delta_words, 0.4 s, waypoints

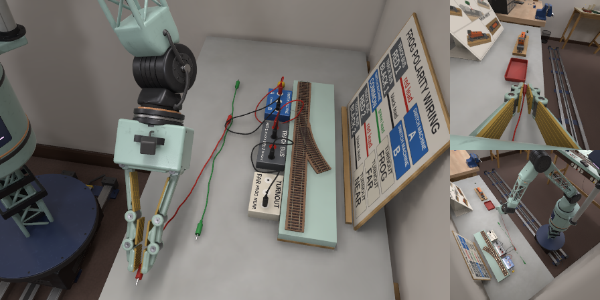R -145 632 333, -12 69 -71, -99 0 17, 10. Base. Camera 1595, 0 73 69, 100 0 0

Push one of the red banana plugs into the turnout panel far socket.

R left 28 up 27 near 66 tipnear 1 close 10 B500500500
